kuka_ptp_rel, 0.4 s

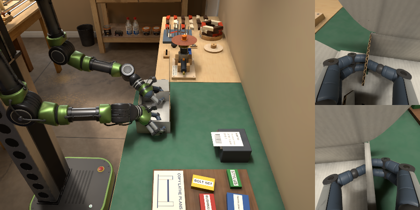R joints -10 -2 87 50 -45 57, 601 -85 28, 75 1 -67, 2 -100 0, 5, tips 0 -7 128, 12 14 132, -12 16 129. L joints -6 -5 85 58 -36 45, 600 136 17, 81 8 -57, 9 -100 -2, 0, tips 0 5 126, 12 -8 129, -12 -9 131. Torso joints 737. Base. Camera 640 -873 813, -6 77 -64, 100 6 -3

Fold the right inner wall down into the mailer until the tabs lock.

R: PTP_REL {A1 0.07, A2 1.21, A3 2.41, A4 -5.96, A5 -5.46, A6 9.53}
R: GRIP(0.0)
L: PTP_REL {A1 0.08, A2 -0.14, A3 0.04, A4 0.32, A5 0.01, A6 -0.50}
L: GRIP(0.2)
